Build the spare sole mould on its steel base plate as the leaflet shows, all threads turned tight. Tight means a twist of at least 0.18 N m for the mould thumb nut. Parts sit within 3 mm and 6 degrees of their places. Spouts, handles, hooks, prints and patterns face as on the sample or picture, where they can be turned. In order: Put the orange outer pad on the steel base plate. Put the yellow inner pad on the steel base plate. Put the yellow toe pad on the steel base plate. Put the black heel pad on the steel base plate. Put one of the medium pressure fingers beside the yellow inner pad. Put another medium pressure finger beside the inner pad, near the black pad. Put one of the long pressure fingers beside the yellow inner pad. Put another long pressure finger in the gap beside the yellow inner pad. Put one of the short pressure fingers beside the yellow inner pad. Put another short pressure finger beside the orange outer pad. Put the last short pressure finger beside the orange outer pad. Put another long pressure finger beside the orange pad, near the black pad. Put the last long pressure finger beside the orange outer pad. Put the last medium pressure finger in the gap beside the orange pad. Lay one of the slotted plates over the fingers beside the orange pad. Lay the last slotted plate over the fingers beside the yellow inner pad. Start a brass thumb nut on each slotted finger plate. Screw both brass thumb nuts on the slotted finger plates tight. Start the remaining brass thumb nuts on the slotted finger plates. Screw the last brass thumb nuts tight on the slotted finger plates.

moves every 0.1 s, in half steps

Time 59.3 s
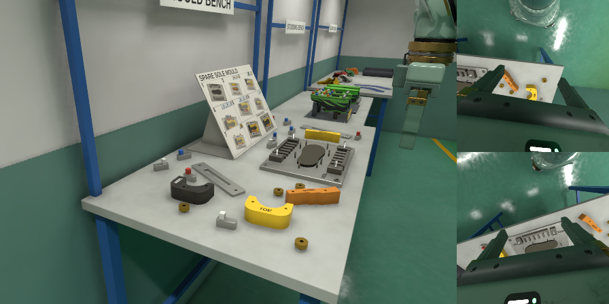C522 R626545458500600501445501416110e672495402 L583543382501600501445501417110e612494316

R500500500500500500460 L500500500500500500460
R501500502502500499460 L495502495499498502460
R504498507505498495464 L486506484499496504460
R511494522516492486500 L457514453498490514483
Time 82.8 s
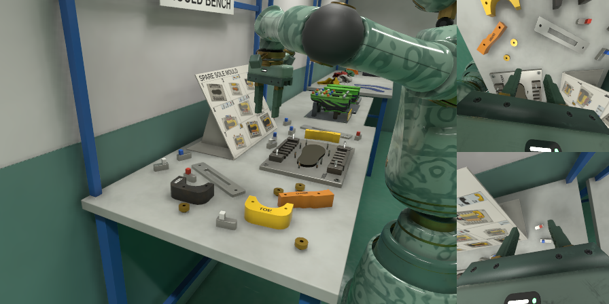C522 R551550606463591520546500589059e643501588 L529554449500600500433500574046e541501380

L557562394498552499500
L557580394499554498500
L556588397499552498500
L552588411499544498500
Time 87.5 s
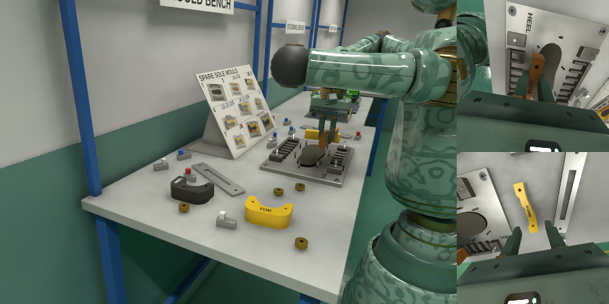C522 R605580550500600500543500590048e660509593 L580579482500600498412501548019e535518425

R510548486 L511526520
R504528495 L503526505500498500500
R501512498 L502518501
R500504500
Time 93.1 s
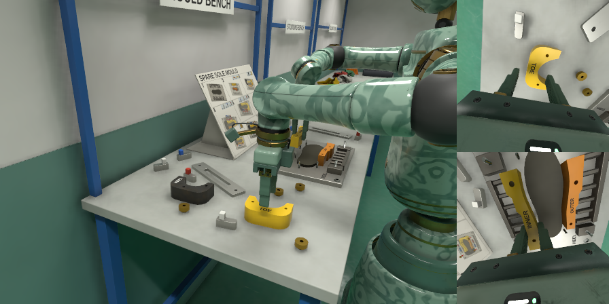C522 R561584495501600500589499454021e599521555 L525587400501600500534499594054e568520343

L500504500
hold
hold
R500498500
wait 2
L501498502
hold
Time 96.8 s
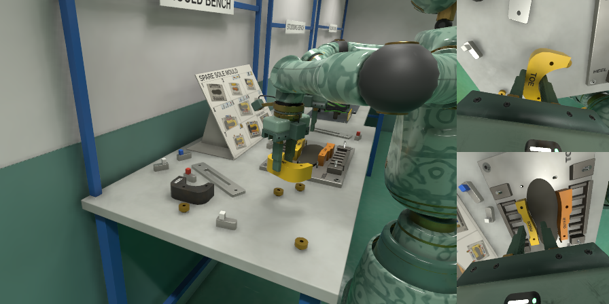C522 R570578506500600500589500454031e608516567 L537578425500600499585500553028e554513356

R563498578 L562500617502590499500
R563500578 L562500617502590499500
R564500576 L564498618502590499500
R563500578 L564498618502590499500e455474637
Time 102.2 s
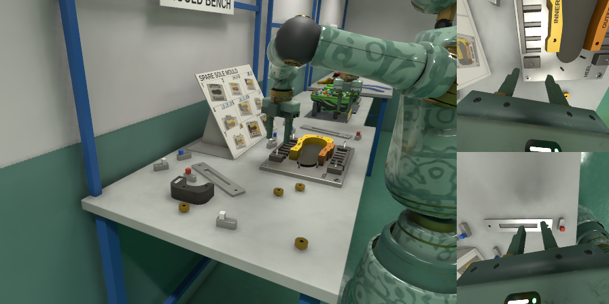C522 R626578576500600500589500454031e697520588 L539582480501600499579499439054e535504413

L395500408499414502500
L396500406498414501500
L397500409498414499500
L397500409500414500500
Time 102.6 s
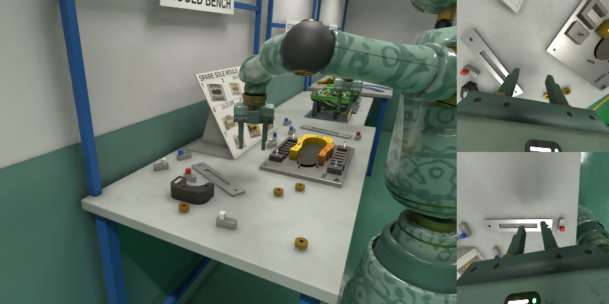C522 R626578576500600500589500454031e697520588 L517582460502600500600498497054e536507395

L395500408499414502500
L395500408498414501500
L397500409498414501500
L396500410498414501500
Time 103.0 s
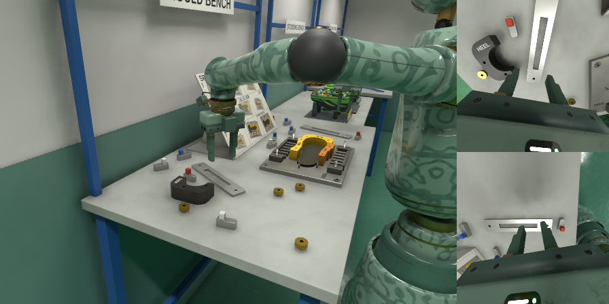C522 R626578576500600500589500454031e697520588 L496582441502600500582499557054e537510385

L400498413499418502500
L407498418499422502500
L425506433500438500500
L451516459499462502500
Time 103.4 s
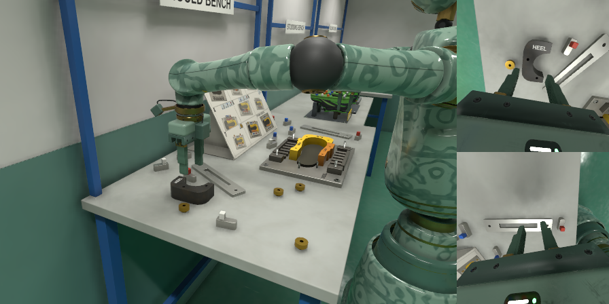C522 R626578576500600500589500454031e697520588 L478583425502600501544499590054e537513385

L476524483498480501500
L491524495
L498520499
hold
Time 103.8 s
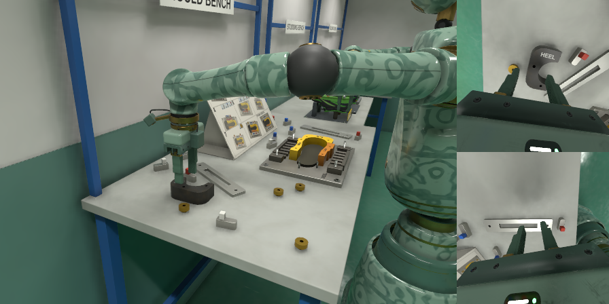C522 R626578576500600500589500454031e697520588 L476588424502600499539500592054e536516388

hold
hold
L501502502
L502508501
L502522501
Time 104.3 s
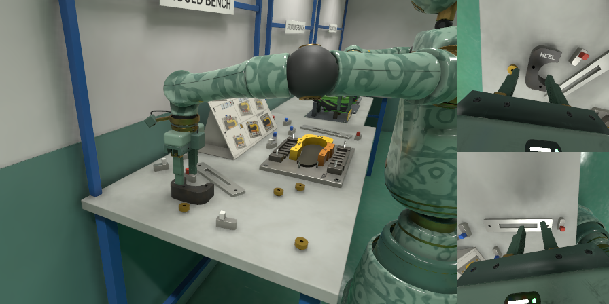C522 R626578576500600500589500454031e697520588 L477588424501600499540500592054e536517388

L500536500
L500544500
L500540500
L502528501
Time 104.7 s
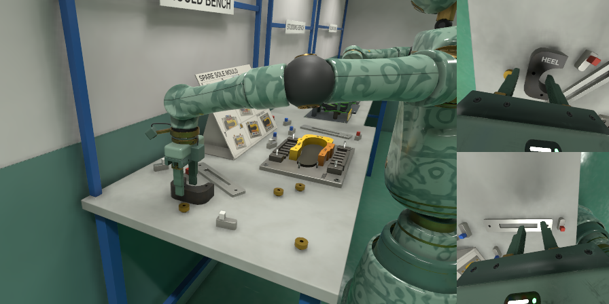C522 R626578576500600500589500454031e697520588 L477597424501600499540500592054e536521389

L502514501
hold
L500500500
hold
hold
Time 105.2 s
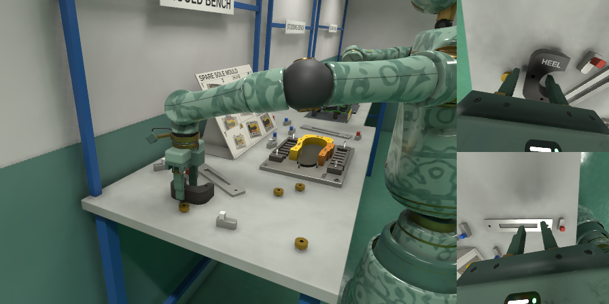C522 R626578576500600500589500454031e697520588 L477599425501600499540500592054e536522390

L501500498502502501460
L501500498502502501460
L501500498500500500460
L502498501500500500472
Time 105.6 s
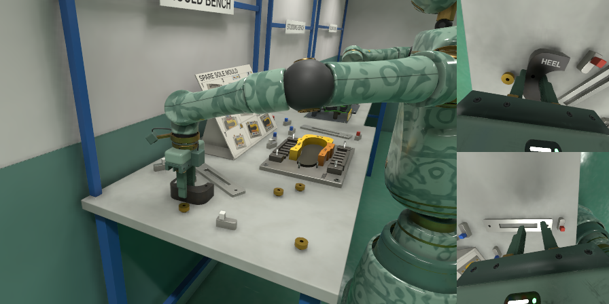C522 R626578576500600500589500454031e697520588 L477599424501600500540500592028e536522389

R500500500500500500503 L502496501500500500500
R495500496500498500500 L500490500
R484500489500494500500 L502476501
R461498475500484500500 L509446505
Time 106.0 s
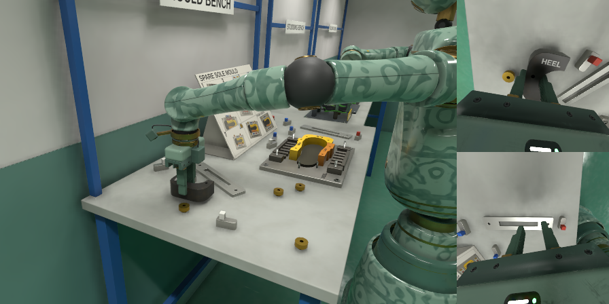C522 R624578575501600500590499457034e695520589 L477596425501600500540500591028e536521389

R437498459500474500500 L522420510
R414498444500464500500e388472529 L549412526
R401500437499458502500e372470520 L580426541500502500500
R398498436499458502500 L602454552
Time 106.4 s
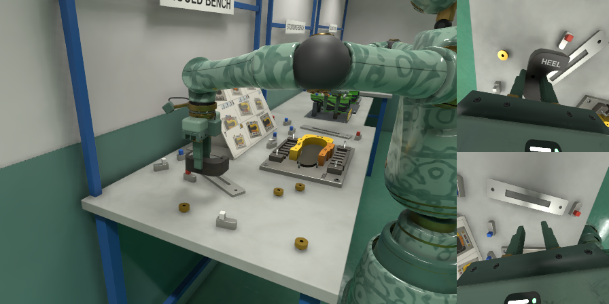C522 R606578563501600500598499482034e674515594 L488580431500600500541500591028e538512381

R398500434499458502500 L614476559
R396500433499456502500 L618494560499502498500
R394498433499456502500 L619498563
R394498433499456502500 L619498563501502498500e497490512
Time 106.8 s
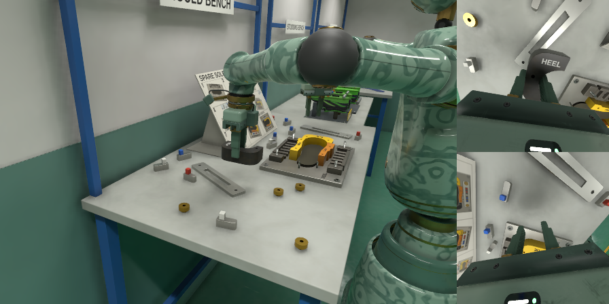C522 R584578550501600500599499513034e646513591 L512578444500600499542501591028e540510378

R396498433499456502500 L621498563501504498500
R398498436499458502500 L620498561
R396498435499458502500 L620500561501502498500
R394498433499456502500 L620500561
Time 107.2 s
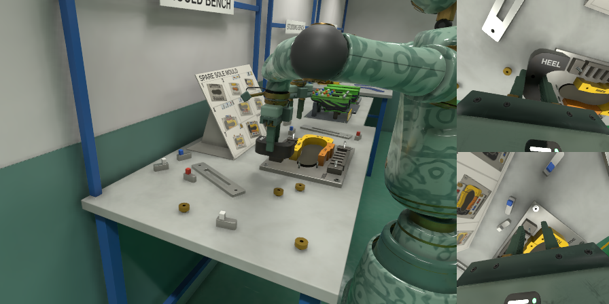C522 R562578536501600500590499543034e622512579 L536578456500600498544502590028e538508385

R398498436499458502500 L617500562501502498500
R406502442499462502500 L610498558
R420510451499466502500 L598500551501502498500
R447526466499478502500 L567512534
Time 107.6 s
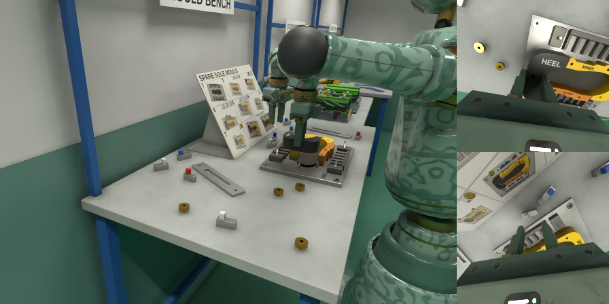C522 R544580524501600500576499565034e605513563 L557579467500600498545502589028e535509399

R471538484499488502500 L538522519502502499500
R488534497 L517526507
R498524499 L508522502
R502510501 L504512501
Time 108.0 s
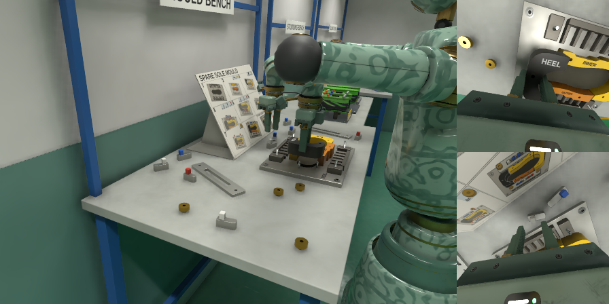C522 R542586523501600500574499567034e602517560 L560584469501600499545501589028e534512403

L502502501
hold
hold
R500502500 L500506500500502500500
R500506500 L502516501
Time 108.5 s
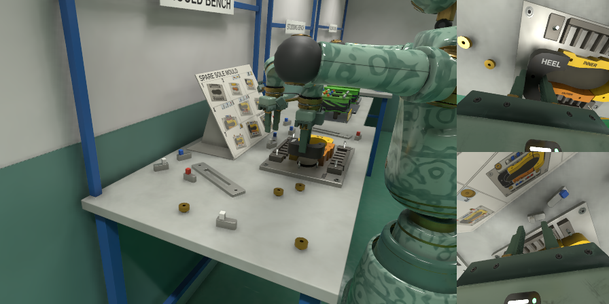C522 R542586523501600500574500567034e602517560 L560584469501600499546501589028e534513404

R501514498 L502522501501502498500
R502522499500498500500 L501522498e501508504
R502530499 L501522498
R500536500 L502522501
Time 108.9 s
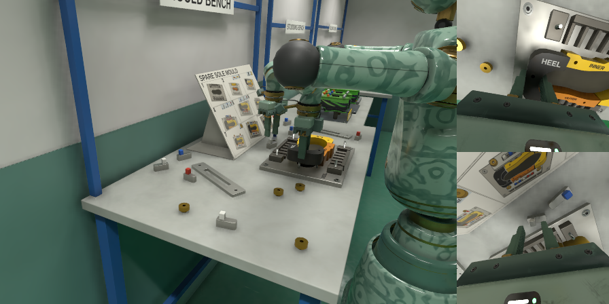C522 R542591523501600500574499568034e602520559 L560590469501600499547500588028e534515404

R500534500 L502524501
R500528500 L500522500
R502518499 L501516498
R502508499 L501508498
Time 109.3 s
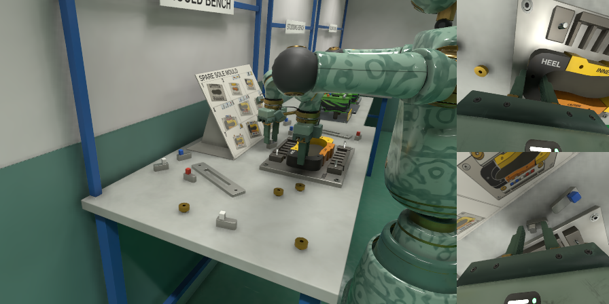C522 R542597523501600500574500568034e602524559 L560594469501600499547500588028e533518405

L502504499
hold
hold
L500498500498500499500
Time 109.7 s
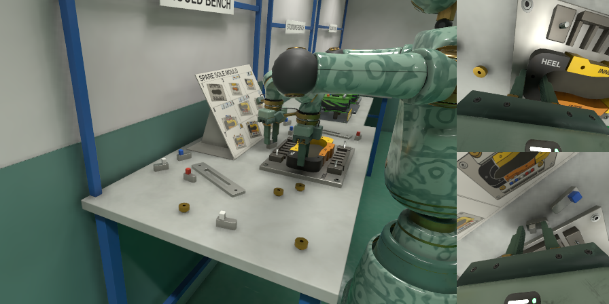C522 R542598523501600500574500568034e602524559 L560595469501600499547500588028e533519405

hold
hold
R500500500500500500466 L502500499500500500510
L502500499500500500509
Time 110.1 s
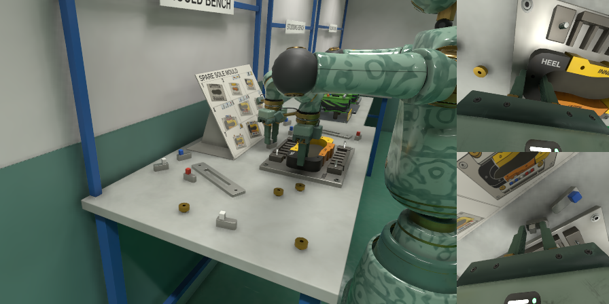C522 R542598523501600500574500568013e602524559 L560595469501600499547501588030e533518405

hold
L500500500
R500498500 L500498500
R500494500 L500488500
R500488500 L501474498
